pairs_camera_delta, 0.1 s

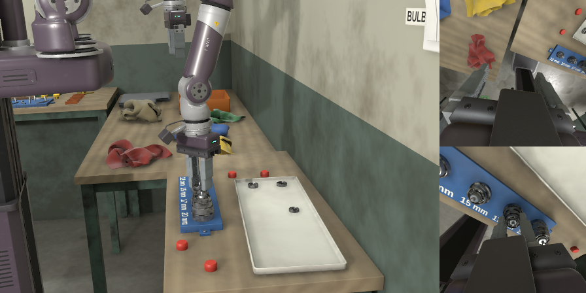R -45 85 1161, 5 96 28, 78 14 -61, 29. L -129 -283 1491, 4 96 28, 27 26 -93, 94. Base. Camera 473, -4 -96 -28

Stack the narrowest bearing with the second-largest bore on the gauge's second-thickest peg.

R: position x=+0 y=+10 z=+3 rotation rx=+0.1 ry=+0.0 rz=+0.1 grip=-12 | L: position x=+1 y=+0 z=+0 rotation rx=+0.0 ry=+0.0 rz=+0.0 | base forward=+0 left=+0 turn_left=+0.0
